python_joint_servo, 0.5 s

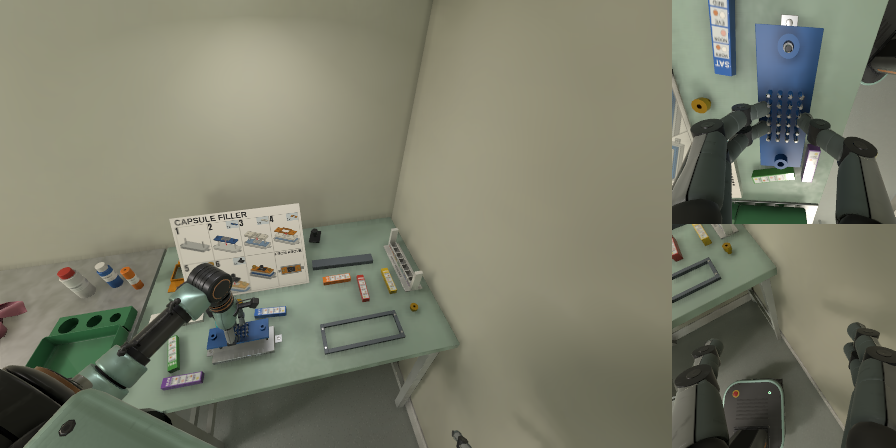R joints -55 5 139 -1 -41 96, 297 -247 162, 68 0 -73, 0 -100 0, 126, tips 0 -75 146, 12 74 147, -12 74 147. L joints -12 39 107 37 -91 41, 365 402 103, 1 1 -100, -86 -51 -1, 28, tips 0 23 145, 12 -22 146, -12 -23 146. Torso joints 915. Base. Camera 129 28 823, 70 24 -67, 32 -95 0
right.servo_j([-0.954, 0.094, 2.426, -0.019, -0.722, 1.675])
right.gripper.move(0.126)
right.move_thumb(0.000, -0.075, 0.146)
right.move_index(0.012, 0.074, 0.147)
right.move_middle(-0.012, 0.074, 0.147)
left.servo_j([-0.205, 0.674, 1.863, 0.646, -1.588, 0.717])
left.gripper.move(0.028)
left.move_thumb(0.000, 0.023, 0.145)
left.move_index(0.012, -0.022, 0.146)
left.move_middle(-0.012, -0.023, 0.146)
torso.move(0.915)
base.move(0.000, 0.000, 0.000)

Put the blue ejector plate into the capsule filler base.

left.servo_j([-0.210, 0.664, 1.855, 0.634, -1.576, 0.709])
left.gripper.move(0.013)
left.move_thumb(0.000, 0.001, 0.136)
left.move_index(0.012, -0.005, 0.140)
left.move_middle(-0.012, -0.005, 0.140)
